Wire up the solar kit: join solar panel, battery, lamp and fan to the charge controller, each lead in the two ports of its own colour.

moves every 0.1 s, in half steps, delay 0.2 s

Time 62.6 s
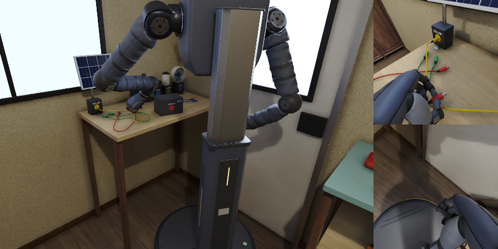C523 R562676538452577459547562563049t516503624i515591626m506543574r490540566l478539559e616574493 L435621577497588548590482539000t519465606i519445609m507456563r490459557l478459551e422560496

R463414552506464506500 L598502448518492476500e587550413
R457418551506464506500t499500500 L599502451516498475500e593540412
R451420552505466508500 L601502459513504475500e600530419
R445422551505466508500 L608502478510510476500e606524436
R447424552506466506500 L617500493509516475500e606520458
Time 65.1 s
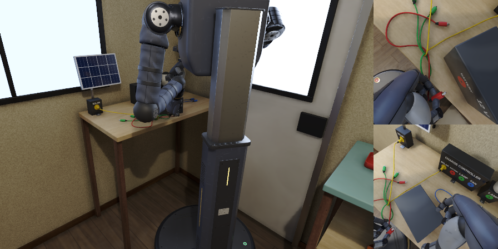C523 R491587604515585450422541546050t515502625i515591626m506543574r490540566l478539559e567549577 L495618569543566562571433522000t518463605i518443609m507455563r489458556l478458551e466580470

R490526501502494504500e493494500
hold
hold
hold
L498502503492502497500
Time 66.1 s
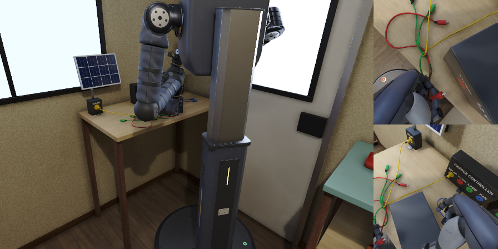C523 R481594606519587455414538536050t515502625i515591626m506543574r490540566l478539559e560543578 L494618570546570555569433527000t518463605i518443609m507455563r489458556l478458551e466581475

L489502517468508492500e463490578
L490502515470508491500e468488570
R500500500 L493500512476506492500e473488554
L495498508484504495500e481490538
L498500503492502497500
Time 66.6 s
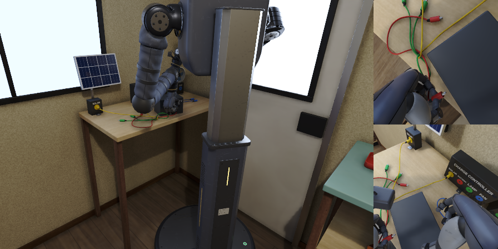C523 R481594606519587455414538536050t515502625i515591626m506543574r490540566l478539559e560543578 L493619573556578530566437541000t518463605i518443609m507455563r489458556l478458551e459579495

hold
L500500500
hold
R500502500
R503508499 L497500508
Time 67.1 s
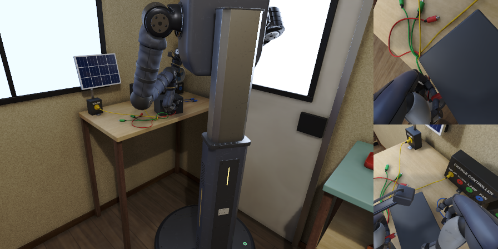C523 R481594606519587455414538536050t515502625i515591626m506543574r490540566l478539559e560543578 L492619574558578523565439545000t518463605i518443609m507455563r489458556l478458551e457578500

R504518498e505500503 L494498513502500501500
R504526498e506496506
R503528499e504494505 L498500503
R503526499e501498503
R501522498e501498503
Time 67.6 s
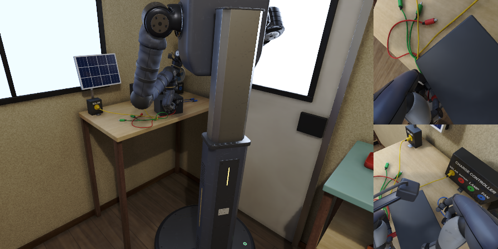C523 R481598606519587455414538536050t515502625i515591626m506543574r490540566l478539559e561543578 L491619576558578523565439544000t518463605i518443609m507455563r489458556l478458551e457578501

R502514497e505498503 L498498503
R503504495e510498506 L495498508
R504500493e510498506 L496500510
R504500493e508498505 L496500510
R501500494e507498504 L496498510
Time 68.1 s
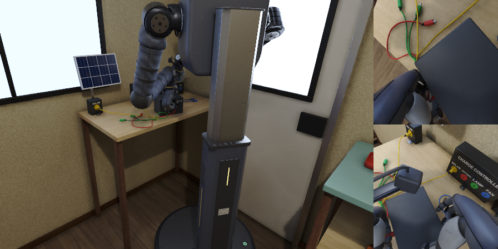C523 R482602605519587455415538536050t515502625i515591626m506543574r490540566l478539559e562543579 L491619577558578523565439544000t518463605i518443609m507455563r489458556l478458551e456578502

R502500497 L495498511
R501500498
hold
Ri501499500
hold
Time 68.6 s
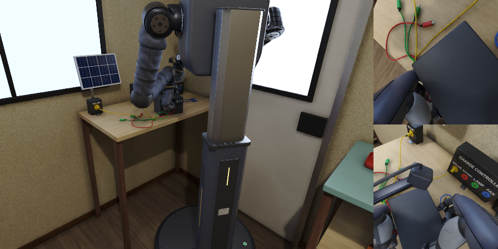C523 R483602604519587455414537536051t515502625i514593626m506543574r490540566l478539559e564542580 L490619578558578523565439544000t518463605i518443609m507455563r489458556l478458551e456577503

hold
Ri501498500 L499500506507492504500
L497500508515484510500
L497498508519480512500
R501500498i501498500 L496496507518480513500
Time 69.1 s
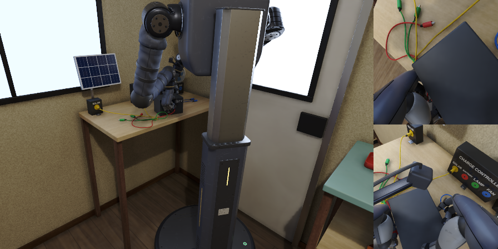C523 R483602604519587455415537536051t515502625i515593625m506543574r490540566l478539559e564542580 L490619578556579525565439545000t518463605i518443609m507455563r489458556l478458551e457578502

L496496507514482511500
Ri501497500 L495496508510486506500
L493496507507492504500
Ri501496501
hold
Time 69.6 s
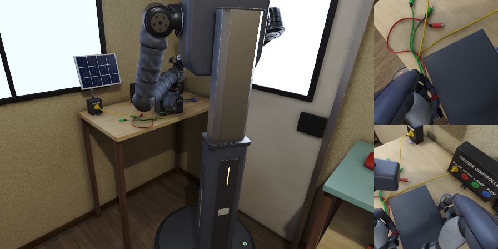C523 R483602604519587455415537536051t515502625i515593625m506543574r490540566l478539559e564542580 L490619579544579543564439547000t518463605i518443609m507455563r489458556l478458551e459579497

Ri501495501
hold
hold
R500500496i501495501 L492498509497494498500
R501500494 L487498513492490495500
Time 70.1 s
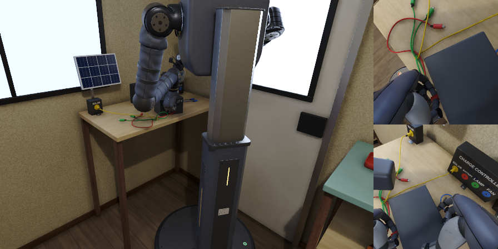C523 R483602604519587455415537536051t515502625i515593625m506543574r490540566l478539559e564542580 L490619580543579544564439547000t518463606i518443609m507455563r489458556l478458551e460579497

R503502492 L487498518490486494500
R503502492i502493501 L486498519490484496500
R503504492i503490502 L485496521490484496500
R504504490i504488502 L485496521493486496500
Ri505486502 L487498518497492498500
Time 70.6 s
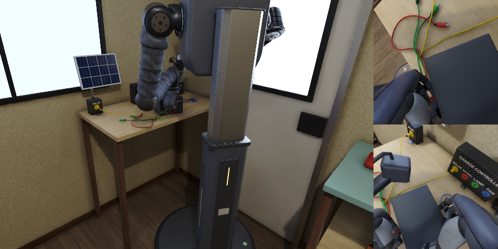C523 R483602603519588455415537537053t515502625i513597624m506543574r490540566l478539559e565543580 L490619581542580542557440556000t516463605i518443609m507455563r489458556l478458551e462579500

R502506489i505483503 L488498516
Ri505480503 L490498513500498500500
Ri506478503
Ri506476503
Ri506474503 L492498509
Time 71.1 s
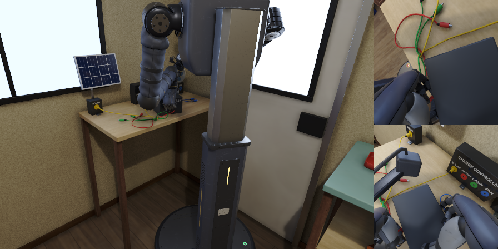C523 R483602603518588456415536538055t515502625i512601623m506543574r490540566l478539559e566543580 L489619582541581541553442562000t514463605i518443609m507455563r489458556l478458551e464579502

Ri506472502
Ri507470502
Ri507468502
Ri507466502
Ri507465501
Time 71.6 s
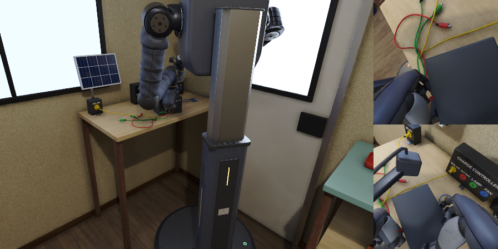C523 R483602604517588456415536538055t515502625i513601623m506543574r490540566l478539559e566543580 L488619583541581541552442562000t514463605i518443609m507455563r489458556l478458551e464579503

Ri507463501
Ri507461500
Ri507460500
Ri506459500
hold
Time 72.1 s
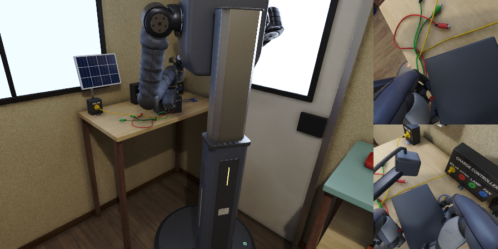C523 R483602605517588456415536539055t515502625i514601623m506543574r490540566l478539559e566543580 L488619583541581542552441562000t515463605i518443609m507455563r489458556l478458551e464579503

Ri506459499
Ri507459499
hold
hold
hold
Lt506474480r500499500
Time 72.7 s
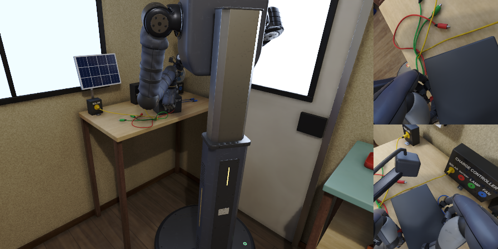C523 R482602605516589457415535539055t515502625i514600624m506543574r490540566l478539559e566543580 L488619583541581542552442562000t515463605i518443609m507455563r489458556l478458551e464579503

hold
R512508472 L496498500500498500500
R514508471i505461499 L496498500
R513508468 L494498501498496499500
R514510466 L493498503498496499500
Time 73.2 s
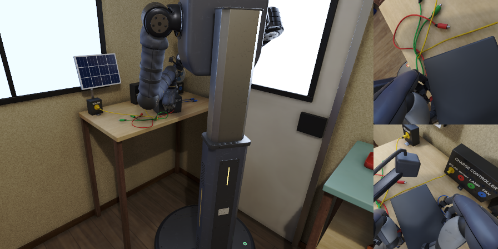C523 R482601605516589457415535540054t515502625i515599624m506543574r490540566l478539559e566543580 L488619583541581542552442562000t514463606i518443609m507455563r490457556l478458551e464579503

R515512465 L494498506
R517512466
R516514467 L494494506
hold
hold
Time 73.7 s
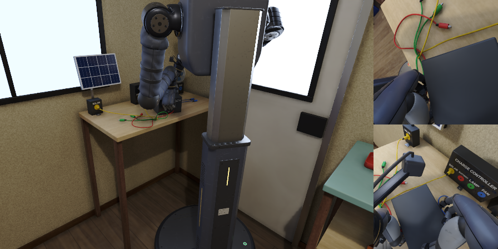C523 R483601604515589457415534540055t515502625i514600623m506543574r490540566l478539559e568544580 L487619583541581541550442564000t512462605i518443609m507455563r490457556l478458551e464579503

R510514473 L494494506
R507512478 L493492507
R504510482 L490492508
R503508483 L489492510e489494514
R503506483 L490492513
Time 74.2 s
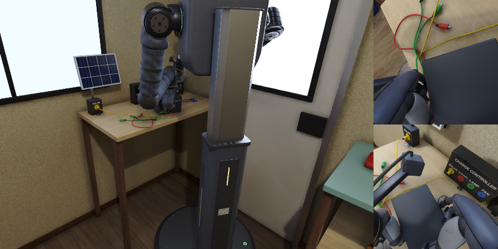C523 R482601604515589457415534540054t515502625i514599624m506543574r490540566l478539559e567543580 L487619583541581541550442564000t512462605i518443609m507455563r490457556l478458551e464579504

L489492514
L489492514502498501500
L490492515
R509506475 L492492514
hold
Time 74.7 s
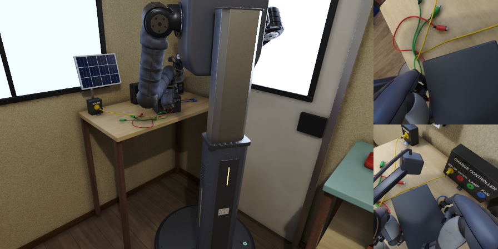C523 R482601606517588456415535540054t515502625i514599624m506543574r490540566l478539559e565542580 L486619585541582541550442565000t511462605i518443609m507455563r490457556l478458551e463578505

Ri507461499
hold
hold
hold
hold
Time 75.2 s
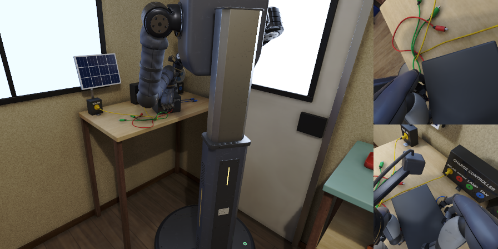C523 R481601606516589457415535540054t515502625i515599624m506543574r490540566l478539559e565542580 L485619586541582541550443565000t510462605i518443609m507455563r490457556l478458551e463578506

R505508484 L496492502505506503500
R499508494 L497494501508512505500
R494504501i505462499e466476502 L499494497513514506500
R496500502e469472504 L501496494513514506500
R499498502e475476503 L504496490513516506500
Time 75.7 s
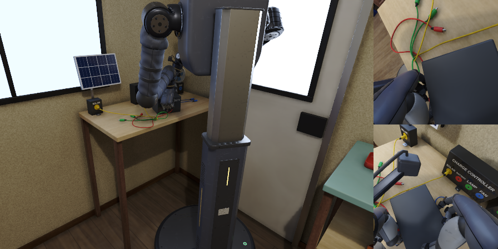C523 R481601608517588456415535539052t515502625i517594625m506543574r490540566l478539559e562541580 L485619586541581541553442562000t511462605i518443609m507455563r490457556l478458551e462578505

R502496501i502474498 L504496490510516506500
R502494497i502479498 L505496492507510504500
Ri501482498
Ri501486498
Ri501488499
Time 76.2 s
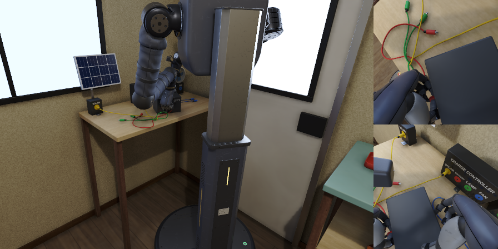C523 R479602611519587455415538537045t515502625i519580627m506543574r490540566l478539559e556536581 L485619585543579543563439549000t513462606i519443609m507455563r490457556l478458551e459578501

Ri501490499
Ri501491499
Ri500491499
Ri501490500
Ri501490500
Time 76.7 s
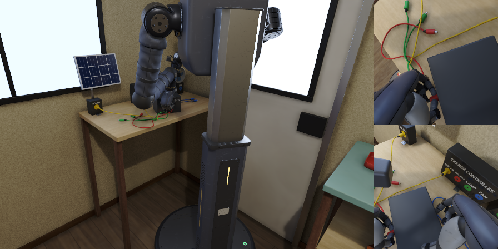C523 R480602612519587455415538537048t515502625i517586626m506543574r490540566l478539559e556536581 L486619585543579543563439549000t514462606i519443609m507455563r490457556l478458551e459578501

Ri502490500
Ri502490500
Ri503491500
L500498496
R498496496i503491501 L506498487
R495500504i504491501 L510498476502500501500
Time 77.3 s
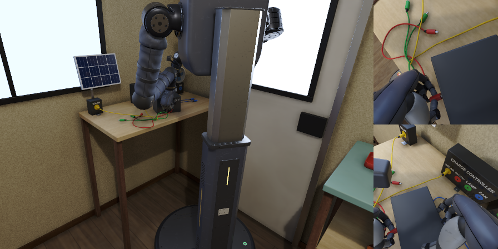C523 R480601611519587455415538537050t515502625i514589625m506543574r490540566l478539559e556536581 L486619585543579543563439549000t513462605i519443609m507455563r490457556l478458551e459578501

R492502509i504492501e470480495 L512498472507506504500t506475480
R493502512i503494500e464476497 L509498475514510508500
R494500510i501497500 L505500477519514514500
Ri500501500 L506500475521518515500
Ri498507500 L506500475521518515500t511475481
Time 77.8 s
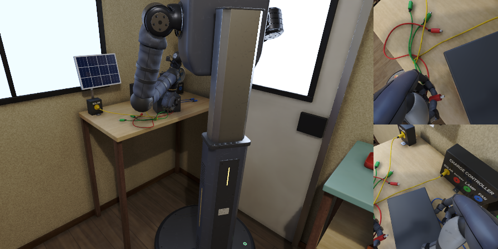C523 R478602613519587455415538536047t515502625i517584626m506543574r490540566l478539559e550532580 L488619580542578546566439543000t511462605i519443609m507455563r490457556l478458551e458579495

R502500501i498508500 L508500476520516513500
Ri498506499 L505500480515512510500e477494472
L502500485512510507500
L500500493
hold
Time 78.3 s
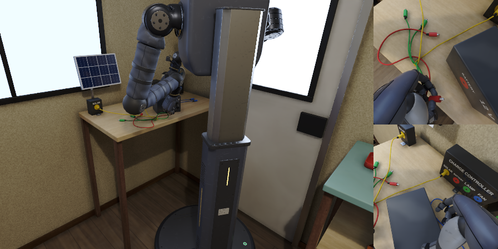C523 R478602614519587455414537536050t515502625i515591626m506543574r490540566l478539559e549532579 L489619574540574554579443521000t509462605i519444608m507455563r490457556l478458551e452578485

hold
hold
hold
hold
L499502502497504505500
L497506505492510509500
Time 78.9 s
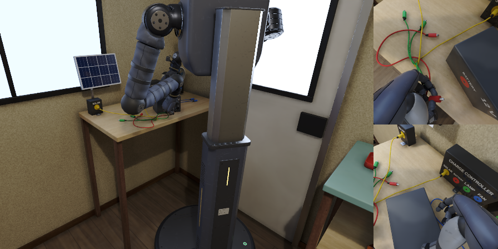C523 R478602614519587455414538536051t515502625i515591625m506543574r490540566l478539559e549532580 L489619573540574554580443519000t509462605i519444608m507455563r490457556l478458551e451578484

L495508508487516513500
L493510512483518516500
L495508516479520518500
L498506518477520521500
L497506520476518523500
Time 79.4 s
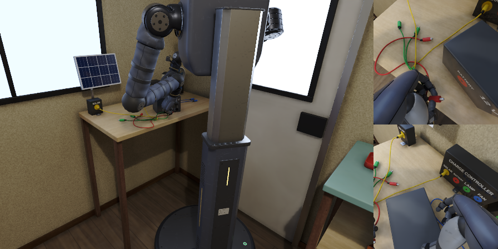C523 R478602614519587455414538536051t515502625i515591625m506543574r490540566l478539559e549532580 L488621575537583542587454514000t509462605i519444608m507455563r490457556l478458551e450577489

L497508517475516522500
L497512512475514522500
L499514509476512523500e516490554
L500516504476510523500
L499514502478510520500
